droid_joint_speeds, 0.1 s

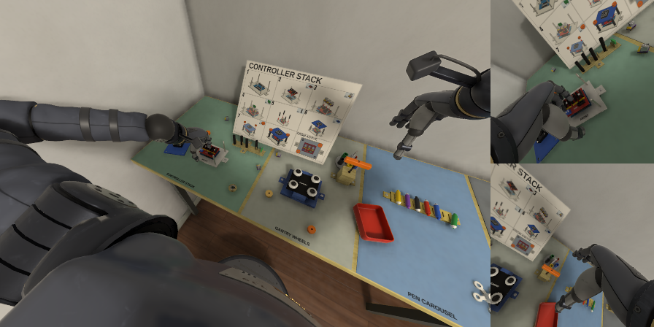R joints 84 42 -58 115 -118 103 -119, 524 -158 1093, 0 0 -100, 100 0 0, 96, tips 15 -12 123, 21 106 124, 4 106 125, -13 107 122, -28 104 102. L joints 11 98 -35 131 45 -43 61, 414 371 876, 0 0 -100, -100 0 0, 41, tips 15 -8 124, 15 -86 126, 6 -43 74, -10 -40 66, -21 -39 59. Torso joints 659. Head 27 53. Camera 116 34 1361, 53 27 -80, 45 -89 0

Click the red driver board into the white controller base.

[0.00, 0.00, 0.00, 0.00, 0.00, 0.00, 0.00, 0.00, 0.000, 0.000, 0.000, 0.000, 0.000, 0.000, 0.000, 0.000, 0.000, 0.000, 0.000, 0.000, 0.000, 0.000, 0.000, -0.05, -0.10, -0.07, -0.05, -0.17, 0.02, 0.05, 0.57, 0.000, 0.000, 0.000, 0.000, 0.000, 0.000, 0.000, 0.000, 0.000, 0.000, 0.000, 0.000, 0.000, 0.000, 0.000, 0.000, 0.00, 0.00]
